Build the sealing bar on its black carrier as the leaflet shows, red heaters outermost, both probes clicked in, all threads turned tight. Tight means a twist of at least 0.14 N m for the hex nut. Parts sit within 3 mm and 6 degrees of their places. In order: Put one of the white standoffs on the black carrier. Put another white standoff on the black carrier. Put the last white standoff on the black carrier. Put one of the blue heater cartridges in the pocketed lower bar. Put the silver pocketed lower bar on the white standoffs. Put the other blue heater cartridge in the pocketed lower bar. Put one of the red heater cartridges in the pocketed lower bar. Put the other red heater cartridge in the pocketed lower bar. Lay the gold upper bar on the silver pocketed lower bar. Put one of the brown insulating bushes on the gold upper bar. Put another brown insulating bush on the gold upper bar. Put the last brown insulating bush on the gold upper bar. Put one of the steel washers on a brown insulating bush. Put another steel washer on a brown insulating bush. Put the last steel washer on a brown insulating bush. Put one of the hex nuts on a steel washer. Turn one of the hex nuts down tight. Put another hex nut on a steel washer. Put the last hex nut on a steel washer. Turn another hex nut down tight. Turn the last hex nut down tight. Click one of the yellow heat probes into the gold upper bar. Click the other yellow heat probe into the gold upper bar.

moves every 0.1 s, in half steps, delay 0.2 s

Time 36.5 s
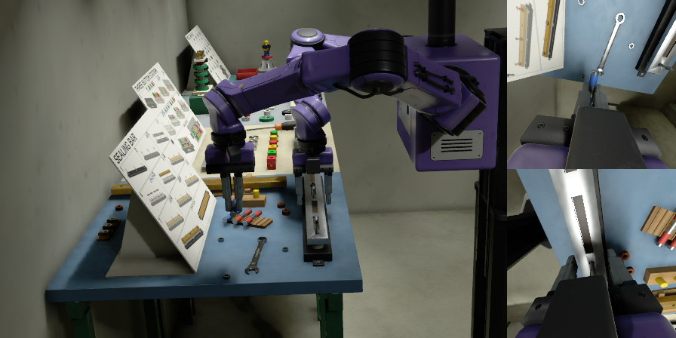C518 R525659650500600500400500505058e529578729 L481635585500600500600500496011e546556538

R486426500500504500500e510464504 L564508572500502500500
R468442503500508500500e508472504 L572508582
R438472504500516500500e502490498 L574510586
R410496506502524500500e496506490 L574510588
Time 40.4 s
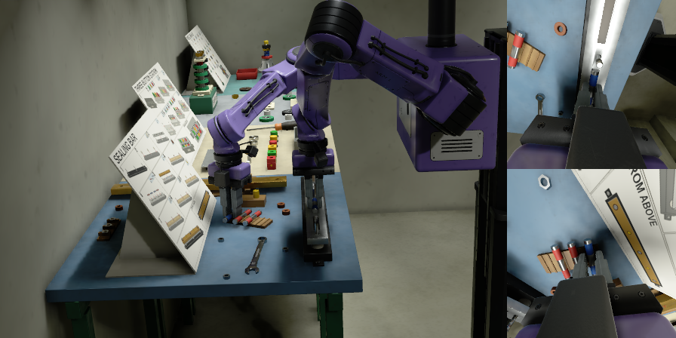C518 R475666652500600500412500548018e526588715 L525656635500600500600500495011e532547571

hold
R502500500500500500497
hold
R500500500
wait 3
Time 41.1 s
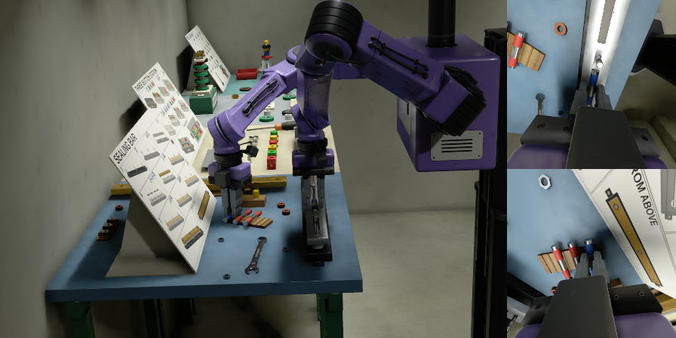C518 R475666652500600500412500548011e526588715 L524656635500600500600500495019e532547571

hold
hold
hold
R500500498
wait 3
L500486500
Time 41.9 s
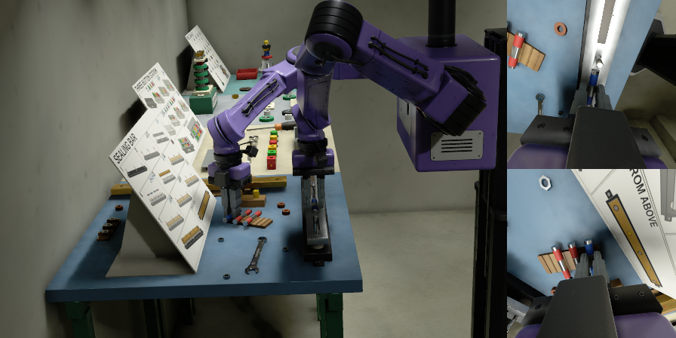C518 R475666652500600500412500548011e526588715 L524656635500600500600500495019e532547571

L500470500
L498446498
L496432496500500500497
R500490500 L490438494500502500500e523486467
R500476500 L484456490500508498500
